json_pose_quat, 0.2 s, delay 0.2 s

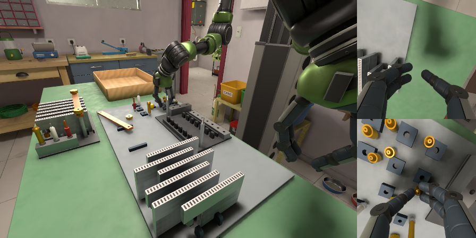R 480 -155 40, 0 0 -100, -50 86 0, 6, tips 0 -11 146, 12 12 147, -12 12 147. L 523 418 179, 0 0 -100, -16 99 0, 16, tips 0 17 145, 12 -16 146, -12 -16 146. Base. Camera 804 479 348, -48 -74 -47, -85 53 2
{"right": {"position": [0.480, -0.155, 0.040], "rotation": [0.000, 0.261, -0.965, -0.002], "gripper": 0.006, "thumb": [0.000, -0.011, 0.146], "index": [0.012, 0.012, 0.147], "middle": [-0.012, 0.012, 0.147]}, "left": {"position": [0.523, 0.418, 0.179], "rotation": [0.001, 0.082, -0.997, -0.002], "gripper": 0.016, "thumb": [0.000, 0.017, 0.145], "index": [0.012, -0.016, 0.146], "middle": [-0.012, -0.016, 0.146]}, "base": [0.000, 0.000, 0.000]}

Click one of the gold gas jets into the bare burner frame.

{"right": {"position": [0.480, -0.155, 0.041], "rotation": [-0.001, 0.260, -0.966, -0.002], "gripper": 0.000, "thumb": [0.000, -0.002, 0.142], "index": [0.012, 0.006, 0.144], "middle": [-0.012, 0.005, 0.144]}, "left": {"thumb": [0.000, 0.017, 0.146], "index": [0.012, -0.016, 0.147], "middle": [-0.012, -0.016, 0.147]}}
